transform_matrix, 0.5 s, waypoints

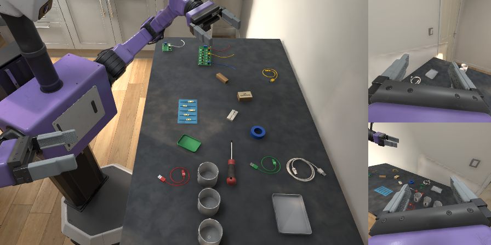R 364 -200 417, 69 72 -7, 69 -62 37, 94. L 487 310 445, 88 -47 -7, -48 -86 -21, 94. Base. Camera 700 -362 837, -30 59 -75, 89 45 0
right matrix: -0.224 0.691 0.687 0.364 0.305 -0.620 0.723 -0.200 0.925 0.372 -0.072 0.417; gripper: 0.094
left matrix: -0.037 -0.476 0.879 0.487 -0.215 -0.855 -0.472 0.310 0.976 -0.206 -0.071 0.445; gripper: 0.094
base: 0.000 0.000 0.000

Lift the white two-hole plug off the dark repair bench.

right matrix: -0.225 0.691 0.687 0.363 0.305 -0.620 0.723 -0.201 0.925 0.372 -0.071 0.418
left matrix: -0.038 -0.476 0.879 0.486 -0.214 -0.855 -0.472 0.309 0.976 -0.206 -0.070 0.445
base: 0.096 -0.002 -0.038
